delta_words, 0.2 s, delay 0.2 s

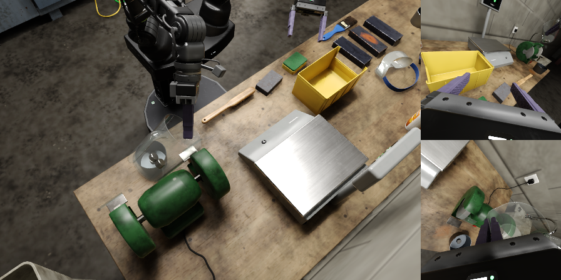R -57 720 391, -3 77 -64, -5 -64 -76, 5. L 373 868 904, -14 43 -89, -99 -12 10, 110. Camera 1044, 0 89 46, 100 0 0

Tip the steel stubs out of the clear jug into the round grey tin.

R left 74 down 42 away 32 tipaway 7 tipleft 16 close 5 L right 0 tipaway 0
